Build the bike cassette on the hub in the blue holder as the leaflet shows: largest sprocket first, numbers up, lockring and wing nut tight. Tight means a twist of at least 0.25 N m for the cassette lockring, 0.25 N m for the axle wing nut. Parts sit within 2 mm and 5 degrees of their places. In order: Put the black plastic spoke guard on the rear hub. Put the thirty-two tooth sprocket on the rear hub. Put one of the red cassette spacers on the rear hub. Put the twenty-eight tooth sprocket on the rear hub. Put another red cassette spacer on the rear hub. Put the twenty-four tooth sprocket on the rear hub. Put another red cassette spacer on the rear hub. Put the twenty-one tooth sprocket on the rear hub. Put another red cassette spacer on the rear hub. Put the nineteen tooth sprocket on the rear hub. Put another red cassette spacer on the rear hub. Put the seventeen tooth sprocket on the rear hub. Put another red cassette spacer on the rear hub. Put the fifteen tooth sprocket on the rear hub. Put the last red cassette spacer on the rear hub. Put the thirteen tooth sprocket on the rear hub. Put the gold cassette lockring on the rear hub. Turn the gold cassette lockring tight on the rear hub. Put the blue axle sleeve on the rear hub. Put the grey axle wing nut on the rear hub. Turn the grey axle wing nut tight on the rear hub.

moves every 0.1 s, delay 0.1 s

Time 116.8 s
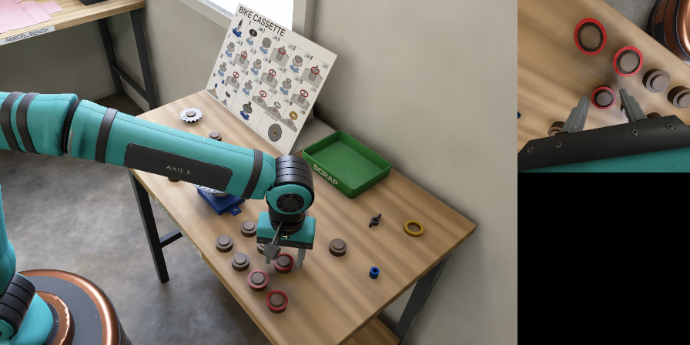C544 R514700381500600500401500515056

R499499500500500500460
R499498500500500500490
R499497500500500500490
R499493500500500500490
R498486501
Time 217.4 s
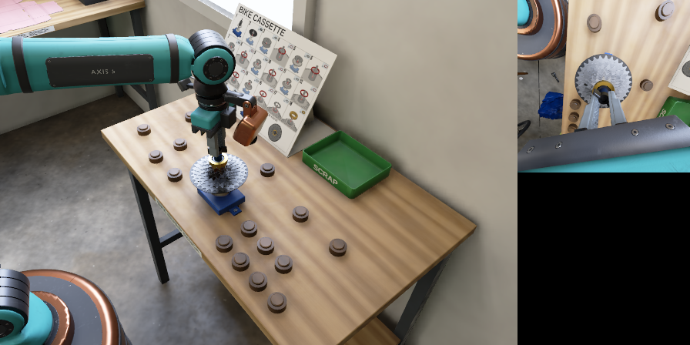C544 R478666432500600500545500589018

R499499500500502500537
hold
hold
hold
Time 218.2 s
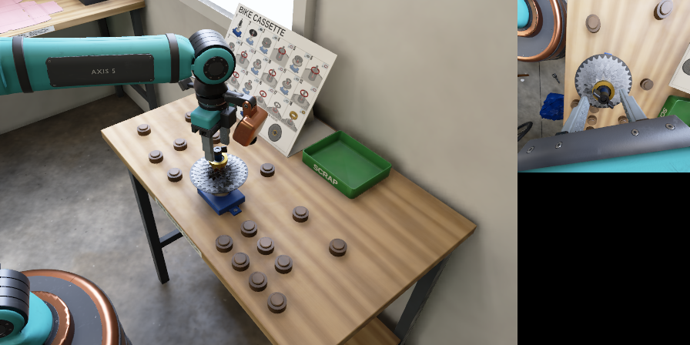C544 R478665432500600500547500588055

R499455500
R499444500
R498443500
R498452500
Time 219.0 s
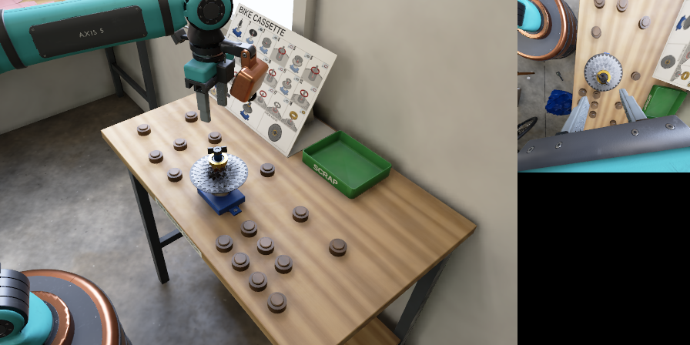C544 R478638432500600500547500588055

hold
hold
hold
hold
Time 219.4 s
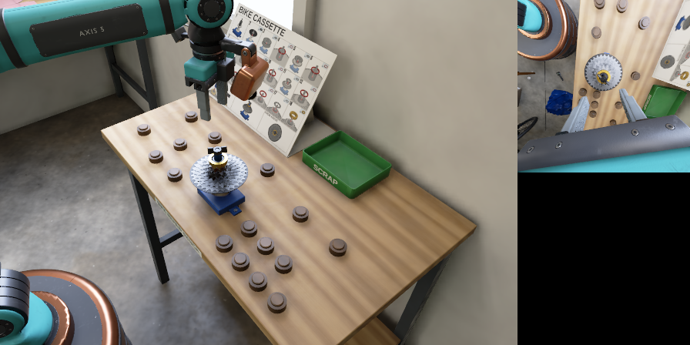C544 R478638432500600500547500588055

hold
hold
hold
hold
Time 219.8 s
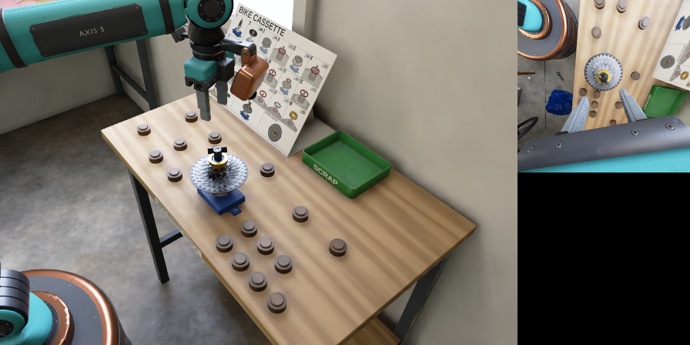C544 R478638432500600500547500588055

done
